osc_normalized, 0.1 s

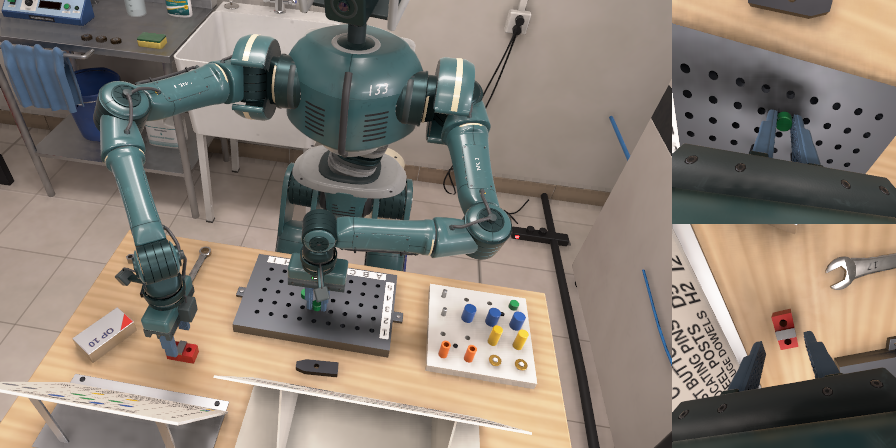R 552 -239 45, 0 0 -100, -100 0 0, 49. L 407 0 28, 0 0 -100, 3 -100 0, 18. Base. Camera 1059 107 874, -72 -9 -68, -16 99 5

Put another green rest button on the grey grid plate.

[0.000, 0.000, 0.000, 0.000, 0.000, 0.000, 0.10, 0.000, 0.000, -0.015, 0.000, 0.000, 0.000, 1.00, 0.000, 0.000, 0.000]
